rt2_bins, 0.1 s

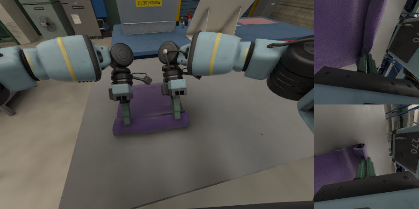R 466 -86 53, -66 -7 -75, -74 -7 67, 5. L 453 86 53, -66 -5 -75, -75 -7 66, 5. Base. Head -3 48. Camera 231 -4 378, 67 -3 -74, -5 -100 0

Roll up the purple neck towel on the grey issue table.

0 126 128 132 129 123 128 253 125 128 132 129 123 128 252 128 128 128 128 128
